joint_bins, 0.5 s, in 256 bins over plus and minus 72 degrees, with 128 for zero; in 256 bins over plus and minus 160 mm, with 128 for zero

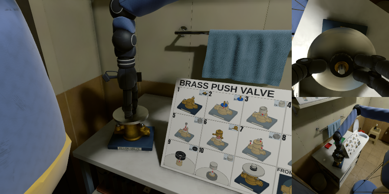R joints 87 18 -110 108 -71 -10 158, 625 21 928, -1 0 -100, 93 36 -1, 46, tips 0 -35 158, 15 34 160, -15 34 160. Torso joints 874. Camera 69 -281 1276, 84 36 -42, 37 -93 -4

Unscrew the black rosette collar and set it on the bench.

128 128 128 128 128 128 128 57 128 132 128 128 122 128 128 123 128 128
